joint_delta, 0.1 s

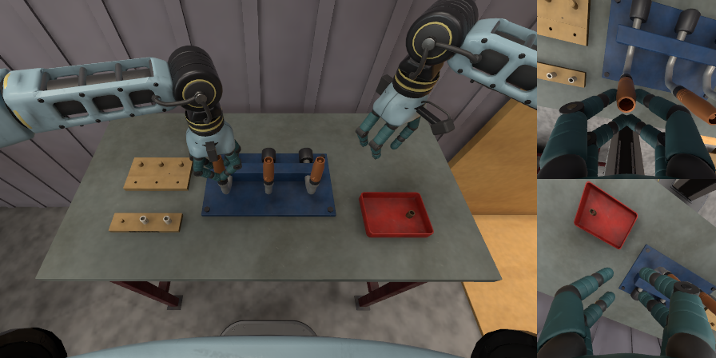R joints 90 54 -86 104 -89 94 110, 473 -227 236, 0 0 -100, -50 87 0, 32, tips 19 -24 131, 19 24 131, -19 24 131, -19 -24 131. L joints 90 37 -95 107 -91 86 -8, 439 105 187, 0 0 -100, 21 -98 0, 16, tips 19 15 130, 19 -17 130, -19 -4 127, -19 5 127. Torso joints 796. Base. Head 0 57. Camera 124 0 633, 55 0 -84, 0 -100 0

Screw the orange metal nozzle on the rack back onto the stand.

R500498500497500500499499t500500500i500500500m500500500r500501499 L489491496491490493612485t500472485i500545464m500530475r500470476 B500500500
